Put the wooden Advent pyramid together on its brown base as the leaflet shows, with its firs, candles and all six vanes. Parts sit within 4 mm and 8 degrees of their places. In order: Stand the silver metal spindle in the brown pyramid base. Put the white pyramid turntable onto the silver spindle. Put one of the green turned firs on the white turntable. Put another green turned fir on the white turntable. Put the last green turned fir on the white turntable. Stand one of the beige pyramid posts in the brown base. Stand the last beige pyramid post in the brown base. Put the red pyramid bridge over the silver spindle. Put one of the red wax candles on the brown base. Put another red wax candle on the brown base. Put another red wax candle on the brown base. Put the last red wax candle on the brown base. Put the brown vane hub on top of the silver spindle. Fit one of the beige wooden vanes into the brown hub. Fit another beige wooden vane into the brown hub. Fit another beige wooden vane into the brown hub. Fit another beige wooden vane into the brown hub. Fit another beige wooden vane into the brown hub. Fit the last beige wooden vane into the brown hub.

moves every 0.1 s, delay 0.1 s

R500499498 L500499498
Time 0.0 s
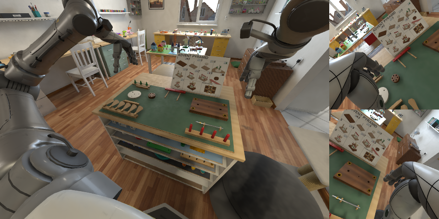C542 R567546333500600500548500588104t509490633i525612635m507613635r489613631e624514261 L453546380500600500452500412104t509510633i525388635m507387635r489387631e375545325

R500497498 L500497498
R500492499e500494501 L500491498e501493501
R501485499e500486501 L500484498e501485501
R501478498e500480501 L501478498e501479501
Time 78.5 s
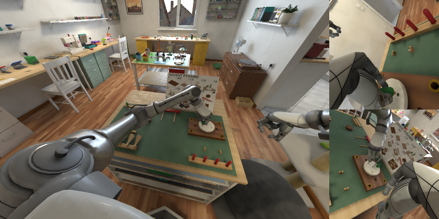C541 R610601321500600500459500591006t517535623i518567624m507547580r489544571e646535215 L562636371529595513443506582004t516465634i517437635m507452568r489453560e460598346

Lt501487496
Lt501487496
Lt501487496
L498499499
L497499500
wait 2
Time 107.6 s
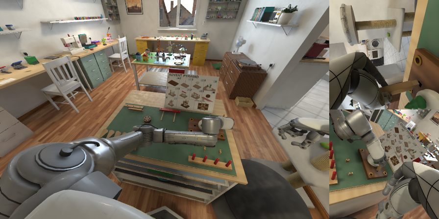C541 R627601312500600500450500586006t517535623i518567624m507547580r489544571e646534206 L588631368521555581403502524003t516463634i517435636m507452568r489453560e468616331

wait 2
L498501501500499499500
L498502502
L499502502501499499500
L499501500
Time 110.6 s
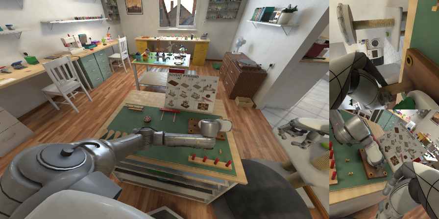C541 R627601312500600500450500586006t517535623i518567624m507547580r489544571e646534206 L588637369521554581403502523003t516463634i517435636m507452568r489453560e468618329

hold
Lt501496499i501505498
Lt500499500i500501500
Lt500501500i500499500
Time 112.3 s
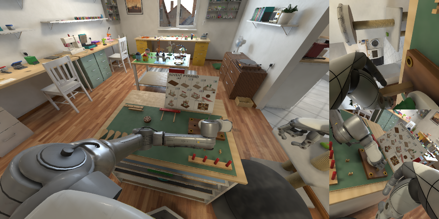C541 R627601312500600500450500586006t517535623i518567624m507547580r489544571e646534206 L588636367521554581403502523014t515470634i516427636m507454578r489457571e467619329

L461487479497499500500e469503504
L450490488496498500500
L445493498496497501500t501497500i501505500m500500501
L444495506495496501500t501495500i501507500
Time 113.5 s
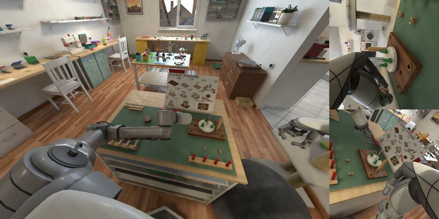C541 R628601312500600500450500586006t517535623i518567624m507547580r489544571e646534206 L527631373511569571401503513004t516464634i517435635m507453580r489457571e412610331

L449503526494497501500
L450503527494497501500
L451503528495497501500
L451505530495496501500
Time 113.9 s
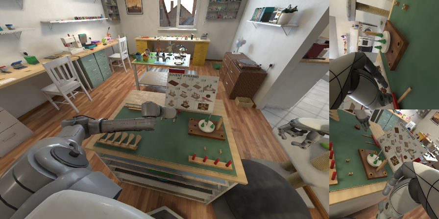C541 R628601312500600500450500586006t517535623i518567624m507547580r489544571e646534206 L506632384507575566400503508005t516464634i517434635m507453580r489457571e394597329

L453505530495496501500
L453505531495497501500
L454506532495497501500
L455508534494496501500
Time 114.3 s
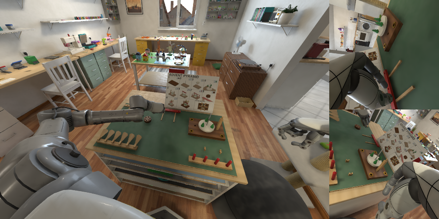C541 R628601312500600500450500586006t517535623i518567624m507547580r489544571e647534206 L485635397503580560400502503005t516464634i517434635m507453580r489457571e383582327

L457509535494497501500
L459510536495497501500
L462512537496497501500
L467515538496497501500
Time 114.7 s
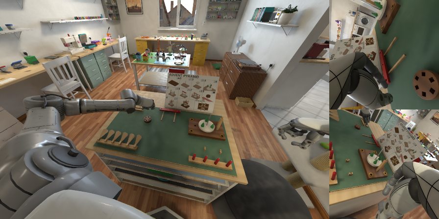C541 R628601312500600500450500586006t517535623i518567624m507547580r489544571e647534206 L467640413500585553400501498005t516464634i517434635m507453580r489457571e381568330

L475516533
L487516519
L495513506
hold
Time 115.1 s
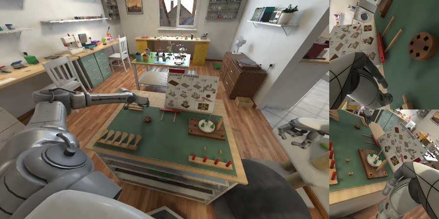C542 R628601312500600500450500586006t517535623i518567624m507547580r489544571e646534205 L456647426498586550400500496005t516464634i517434635m507453580r489457571e386567335

L500500498
hold
hold
hold
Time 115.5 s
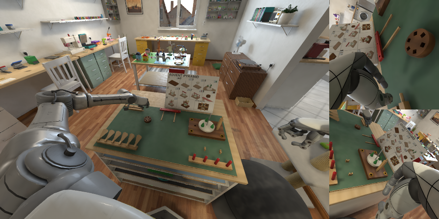C541 R628601312500600500450500586006t517535623i518567624m507547580r489544571e647534206 L456648427498586550400500496005t516464634i517434635m507453580r489457571e387568335

hold
L502499498
hold
hold
hold
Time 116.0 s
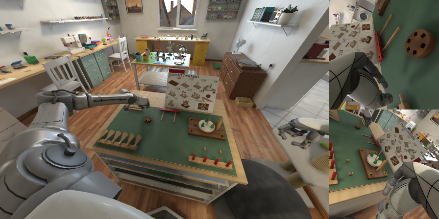C541 R628601312500600500450500586006t517535623i518567624m507547580r489544571e647534206 L456649426498586550400500496005t516464634i517434635m507453580r489457571e387569335

L500505500499500500500
L500511501
L501514501
L500513499
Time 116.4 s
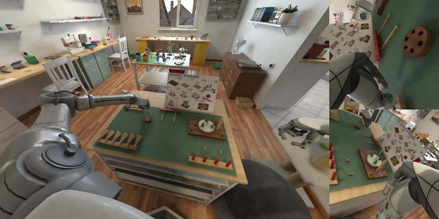C541 R628601312500600500450500586006t517535623i518567624m507547580r489544571e647534206 L456652427498587549400500496005t516464634i517434635m507453580r489457571e388570336

L500508498
L500502498
L498499493
L496499488
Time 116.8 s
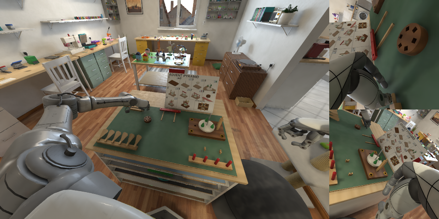C541 R628601312500600500450500586006t517535623i518567624m507547580r489544571e646534205 L456655426498587549400500496005t516464634i517434635m507453580r489457571e389572336

L495499486
L496498486e494493497
L498492491
L499485497
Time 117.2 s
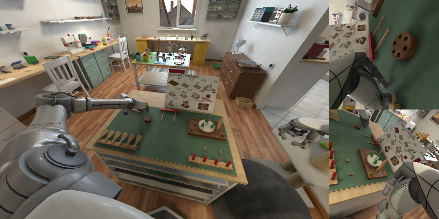C541 R628601312500600500450500586006t517535623i518567624m507547580r489544571e647534206 L455655421498587549400500496005t516464634i517434635m507453580r489457571e386570334

L500483499
L501484498
L500488498
L500493499
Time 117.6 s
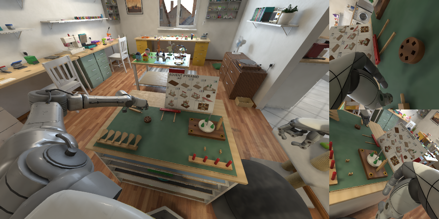C541 R628601312500600500450500586006t517535623i518567624m507547580r489544571e647534206 L454648421498587549400500496005t516464634i517434635m507453580r489457571e384566333

hold
hold
hold
L500491499t499504500i499496501
L499483499500498500500t499506500i499494501
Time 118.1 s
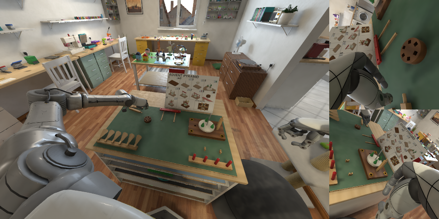C541 R628601312500600500450500586006t517535623i518567624m507547580r489544571e647534206 L454648421498587549400500496005t516464634i517434635m507453580r489457571e384565333

L495482499502491501500
L493484500503484502500e490516487
L491490500505478503500e491536483
L488497502507473503500e497549483
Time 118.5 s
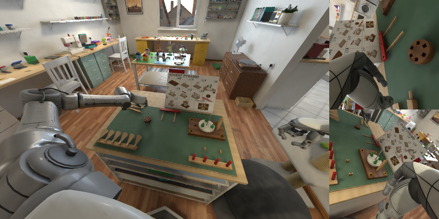C541 R628601312500600500450500586006t517535623i518567624m507547580r489544571e646534206 L453641422490586550401498484013t515470634i516429636m507453581r489457571e380565330

L486502503508469504500
L486504503508468504500
L487506503508468504500
L487508503508468505500
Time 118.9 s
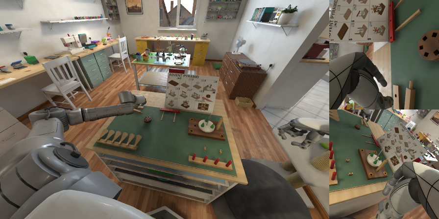C541 R628601312500600500450500586006t517535623i518567624m507547580r489544571e647534206 L446641423465580548417497444013t515470634i516429636m507453581r489457571e381585325

L488509503508469505500
L489510503508470505500
L492514501505478504500
L496516499503489503500
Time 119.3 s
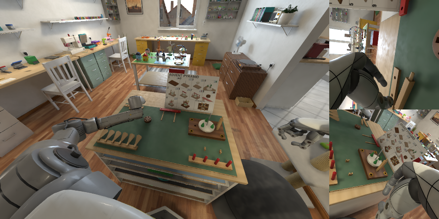C541 R628601312500600500450500586006t517535623i518567624m507547580r489544571e647534206 L440644425442574535450501414013t515470634i516429636m507453581r489457571e392601325

L498511499501496502500
hold
L500500499
hold
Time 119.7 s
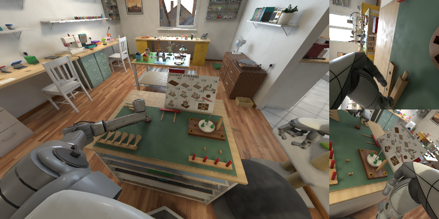C541 R628601312500600500450500586006t517535623i518567624m507547580r489544571e646534206 L439649424437572530459502409013t515470634i516429636m507453581r489457571e397605325

hold
L499503499501500500500
L499510499501500501500
L499514499501500501500
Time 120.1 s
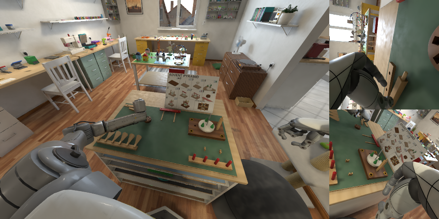C541 R628601312500600500450500586006t517535623i518567624m507547580r489544571e646534206 L439650424437571530459502409013t515470634i516429636m507453581r489457571e397606325

L499515499e504504500
L499510499
hold
hold
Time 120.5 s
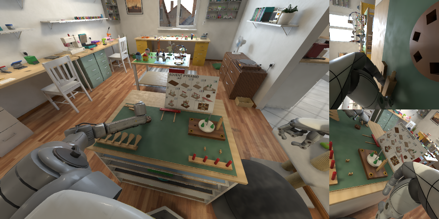C541 R628601312500600500450500586006t517535623i518567624m507547580r489544571e646534206 L438656424436570531459502409013t515470634i516429636m507453581r489457571e398608324

Lt500498500i500503500
L500499499t501495500i500506500
Lt501494500i501507500
Lt501494500i501507500
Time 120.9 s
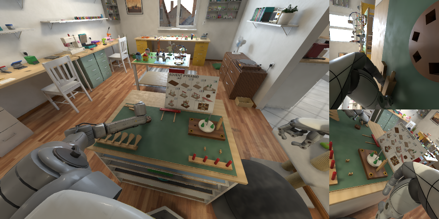C541 R628601312500600500450500586006t517535623i518567624m507547580r489544571e646534206 L438656424436570531459503409009t515468635i516433636m507453580r489457571e398608324

Lt501494500i501507500
Lt500498499i500503499
Lt501492497i501509496m500500498r500500499
Lt501488496i502512495m500500496r500500497
